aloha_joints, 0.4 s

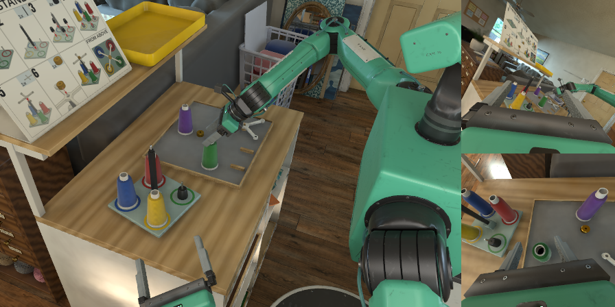R joints 99 55 -114 122 -133 53 70, 602 -216 134, 62 17 -77, 26 -97 0, 68. L joints -27 55 18 128 -25 29 -71, 464 304 249, 62 -76 20, -77 -53 36, 110. Torso joints 591. Base. Camera 243 677 865, 23 -73 -64, -93 -35 7
[-0.471, 0.957, 0.318, 2.235, -0.435, 0.504, -1.232, 1.00, 1.726, 0.967, -1.982, 2.134, -2.329, 0.922, 1.218, 0.62, 0.591, 0.000, 0.000, 0.000]

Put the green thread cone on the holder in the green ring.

[-0.470, 0.951, 0.313, 2.232, -0.437, 0.509, -1.238, 1.00, 1.630, 0.951, -2.002, 2.105, -2.458, 0.887, 1.285, 0.62, 0.594, 0.000, 0.000, 0.000]
